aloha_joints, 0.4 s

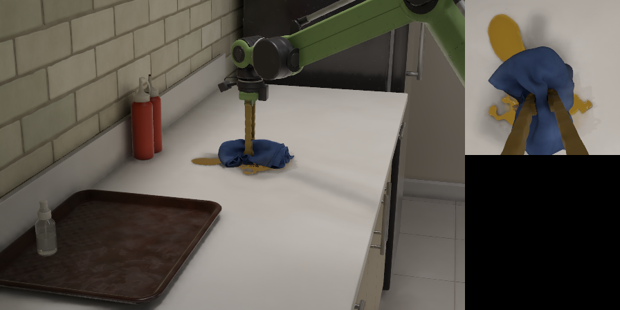R joints 31 41 114 1 90 -33, 771 -436 30, 0 0 -100, 4 -100 0, 14. Torso joints 181. Camera 300 1436 655, 25 -91 -32, -96 -27 0
[0.544, 0.712, 1.995, 0.011, 1.562, -0.580, 0.14, 0.181]

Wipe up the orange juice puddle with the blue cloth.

[0.557, 0.788, 1.946, 0.006, 1.554, -0.592, 0.08, 0.180]
